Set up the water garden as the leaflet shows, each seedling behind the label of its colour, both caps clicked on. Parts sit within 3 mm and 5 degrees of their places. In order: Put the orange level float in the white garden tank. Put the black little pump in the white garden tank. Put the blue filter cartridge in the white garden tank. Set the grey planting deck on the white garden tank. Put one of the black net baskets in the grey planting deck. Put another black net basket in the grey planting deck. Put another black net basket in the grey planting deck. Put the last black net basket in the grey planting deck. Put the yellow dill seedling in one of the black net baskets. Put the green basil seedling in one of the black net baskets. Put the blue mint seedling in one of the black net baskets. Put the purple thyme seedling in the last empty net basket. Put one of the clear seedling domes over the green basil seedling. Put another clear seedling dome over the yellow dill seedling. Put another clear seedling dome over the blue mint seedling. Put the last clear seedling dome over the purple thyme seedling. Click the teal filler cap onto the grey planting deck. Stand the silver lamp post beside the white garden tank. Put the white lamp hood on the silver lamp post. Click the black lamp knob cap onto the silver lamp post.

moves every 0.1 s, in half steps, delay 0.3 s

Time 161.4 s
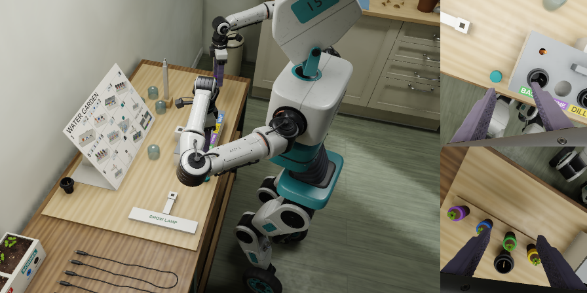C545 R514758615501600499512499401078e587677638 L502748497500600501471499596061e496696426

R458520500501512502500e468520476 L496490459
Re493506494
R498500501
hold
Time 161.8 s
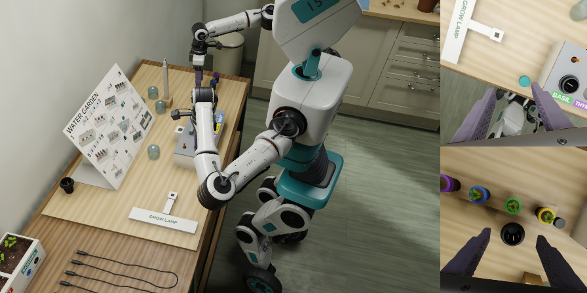C545 R494765613501600500492500400078e567683626 L500743478499600501471499596061e512697407

R499504502
R499518502 L500500500
R499534502499500502500
R498536501
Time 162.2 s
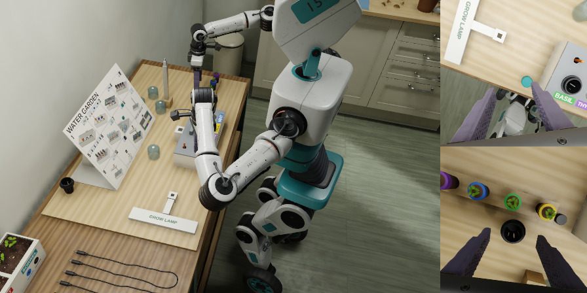C545 R494765613500600500491500400078e566684625 L500743478500600500471500596061e513698407

R499530502
R500518500
hold
hold
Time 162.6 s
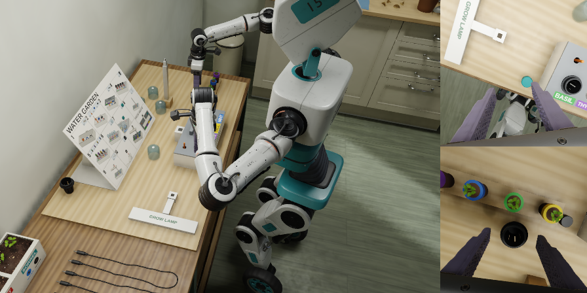C545 R493772613499600500491500400078e566687626 L500743478500600500471500596061e513698407

R500500500502500501460
hold
hold
hold
hold
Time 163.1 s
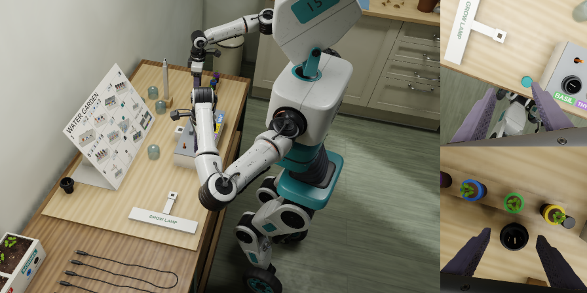C545 R493773614499600500491500400078e566688626 L500743478499600500471500596061e513698407

hold
hold
hold
R504464487500494500500
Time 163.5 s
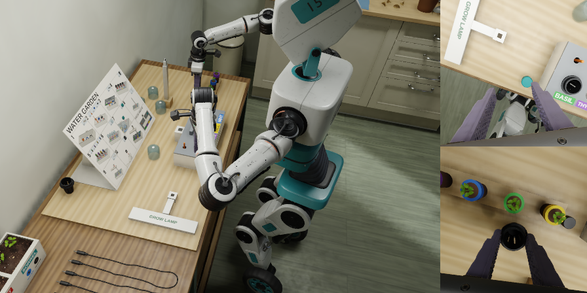C545 R493773614499600501491500400041e566688626 L500743478500600500471500596061e513698407

R509428471500486500500
R515406458500480500500
R518404447498474499500
R522424434499468498500
R527452418501460498500
